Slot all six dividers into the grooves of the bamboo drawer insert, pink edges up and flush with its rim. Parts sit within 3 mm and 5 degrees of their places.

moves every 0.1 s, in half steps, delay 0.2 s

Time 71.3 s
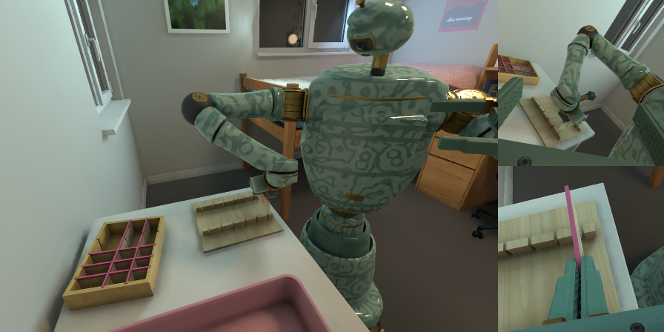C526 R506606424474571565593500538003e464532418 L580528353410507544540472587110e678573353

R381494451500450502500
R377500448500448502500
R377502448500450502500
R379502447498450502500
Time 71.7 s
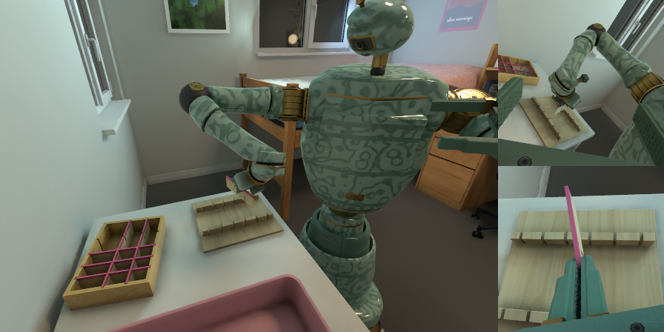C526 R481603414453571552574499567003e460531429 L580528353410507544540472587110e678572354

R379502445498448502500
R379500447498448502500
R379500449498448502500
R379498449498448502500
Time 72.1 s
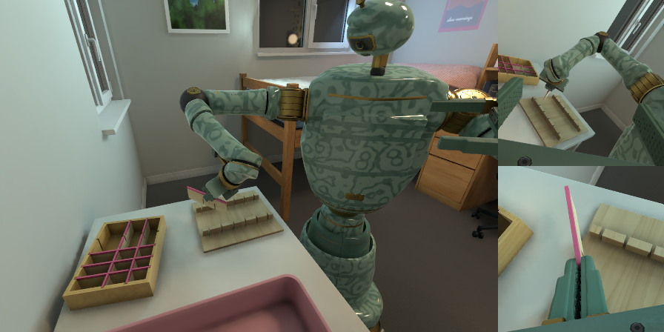C526 R459603404440572535549499587003e457538444 L580528353410507544540472587110e678572354

R379498447498448504500
R383500445498448504500
R385504445498448502500
R389508447498450502500
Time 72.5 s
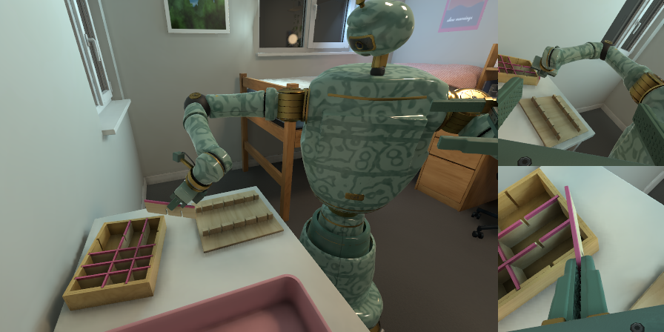C526 R431603391431571508511500599003e456542455 L580528353410507544540472587110e678572354

R414512461498460502500
R447516477498474502500
R475512488500486502500
hold
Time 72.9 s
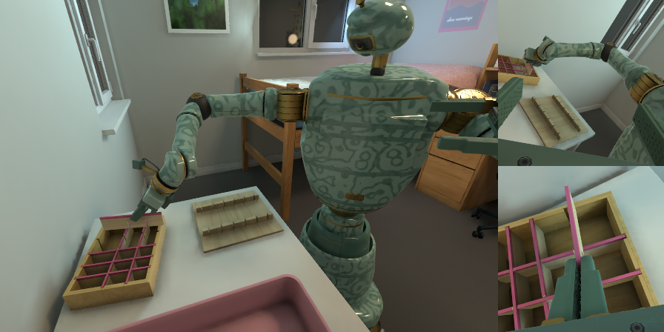C526 R413606383431571488484500599003e457542457 L580528353410507544540472587110e678572354

hold
hold
R500502502
R498506502
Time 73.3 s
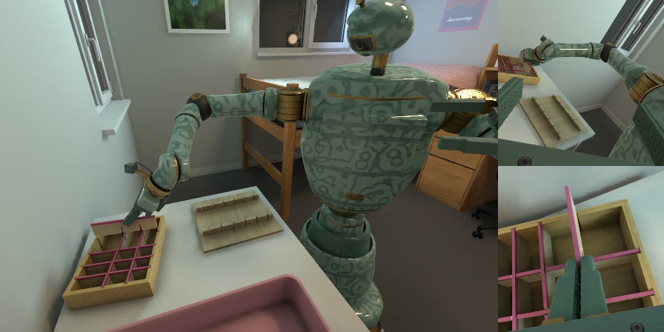C526 R412607382431571487481500598003e457542457 L580528353410507544540472587110e678572354

R498510500
R500512500
R502510500
R502510502
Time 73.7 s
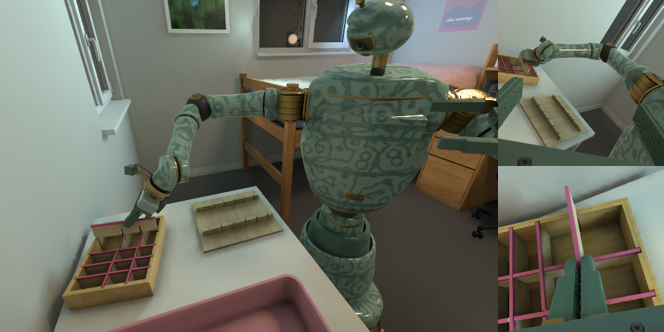C526 R412609382431571487481500598003e457543456 L580528353410507544540472587110e678572354

R500510502
R500510500
R500510500
R500512502
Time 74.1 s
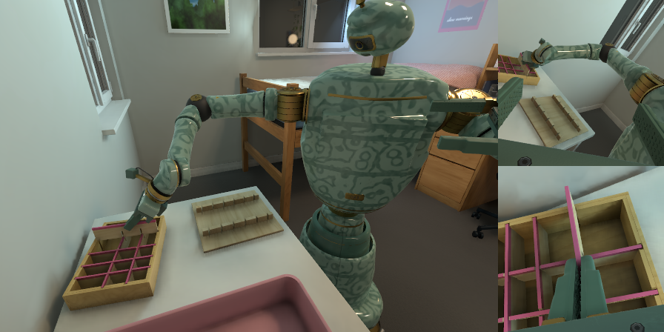C526 R412611382431571487481500598003e456543456 L580528353410507544540472587110e678572354

R500510502
R500510500
R500510500
R500510500
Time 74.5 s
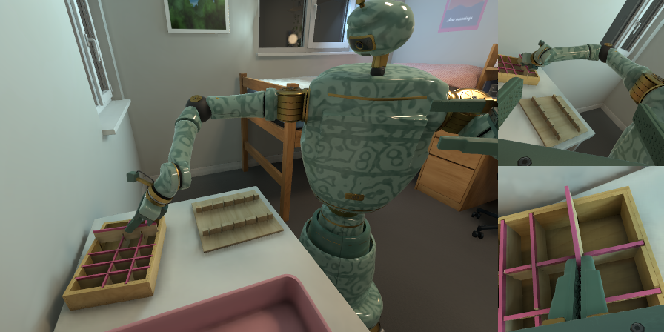C526 R412614382431571487481500598003e456544455 L580528353410507544540472587110e678572354

R502510502
R502512502
R500512502
R500510500
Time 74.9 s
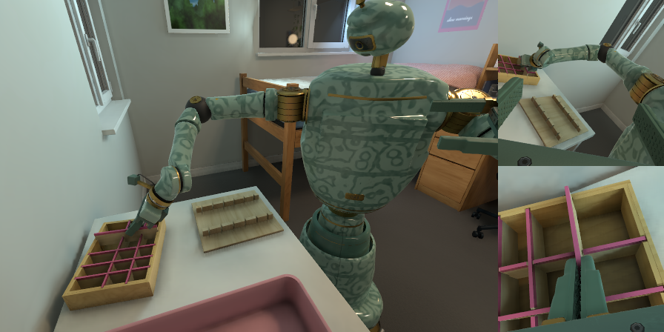C526 R412617382431571487481500598003e456544454 L580528353410507544540472587110e678572354

R500510500
R500510502
R500510502
R502510500
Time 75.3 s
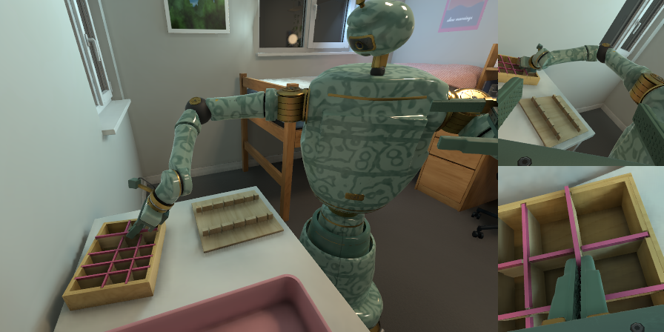C526 R412619382431571487481500598003e456545453 L580528353410507544540472587110e678572354

R502510500
R500510500
R500510502
R500510502
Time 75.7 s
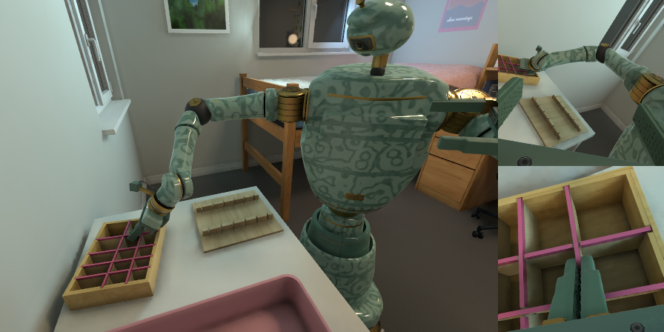C526 R412621382430570487481500598003e456545452 L580528353410507544540472587110e678572354

R498500500500500500500
R500502500500500498500
hold
hold
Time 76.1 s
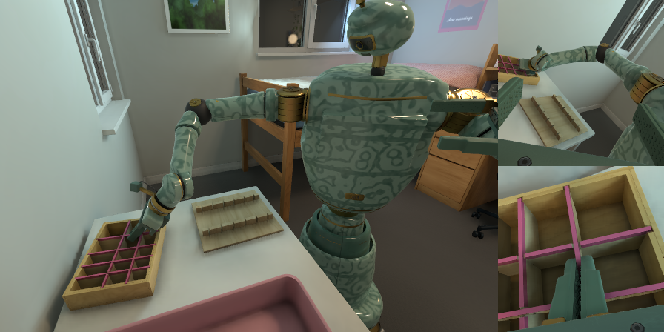C526 R412621382430570487481500598003e456545452 L580528353410507544540472587110e678573354

hold
hold
R500500500500500500500
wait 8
R500500500500500500523
hold
hold
R500498502
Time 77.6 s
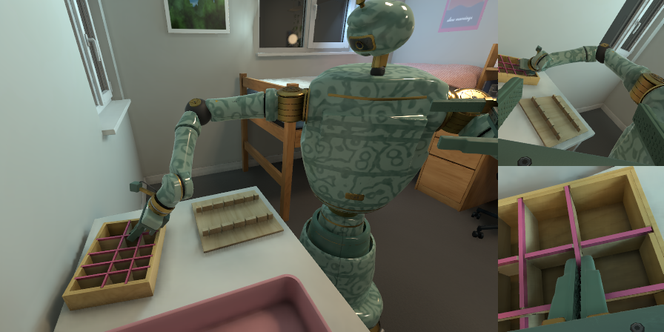C526 R412621382430570486481500598018e456545452 L580528353410507544540472587110e678572354

R500492502
R500474502500502498500
R504454502
R512436505
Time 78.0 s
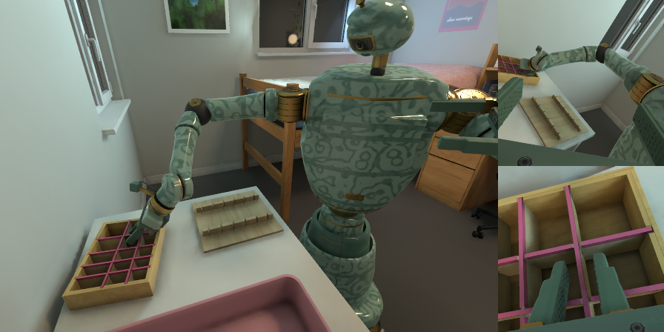C526 R412620382430570487481500598026e456545453 L580528353410507544540472587110e678572354

R522420505500500500534
R538406506
R544404509
R536422508
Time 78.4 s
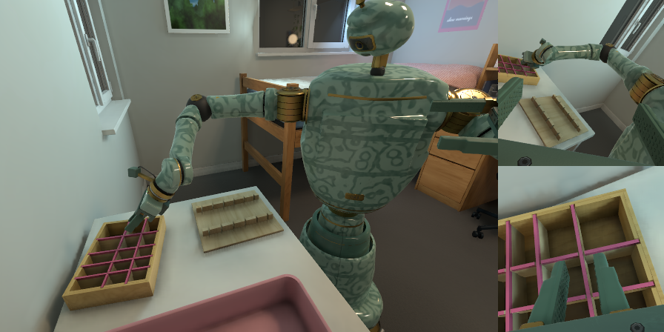C526 R416603383431571487482500598059e457542460 L580528353410507544540472587110e678572354

R524452505
R510478503500500500500
hold
hold
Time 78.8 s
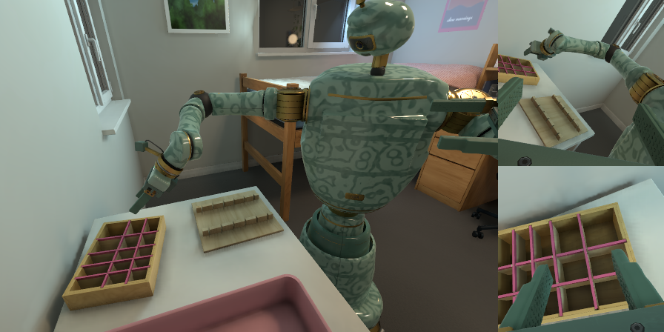C526 R422591384431571487482500598060e457541463 L580528353410507544541472587110e678572354

hold
hold
hold
hold
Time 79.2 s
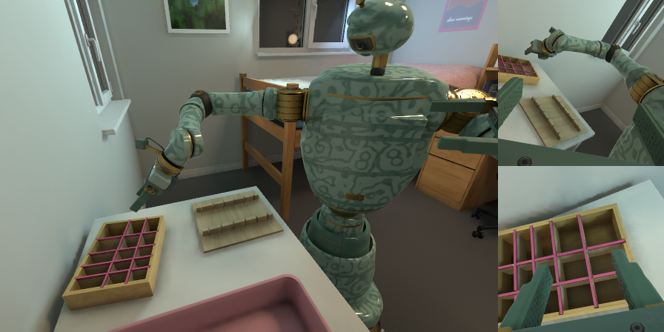C526 R422591384431571487482500598060e457541463 L580528353410507544540472587110e678572354

hold
R502498500
hold
hold
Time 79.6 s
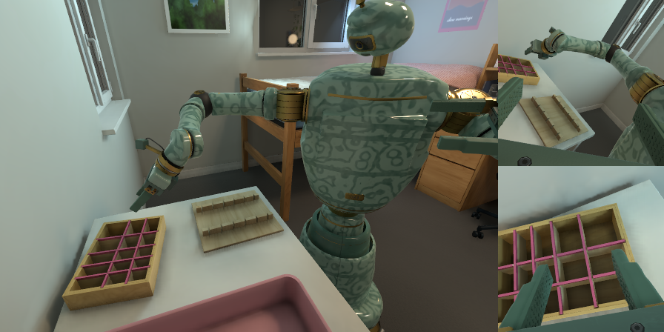C526 R422591384431571487482500598060e457541463 L580528353410507544540472587110e678572354

done
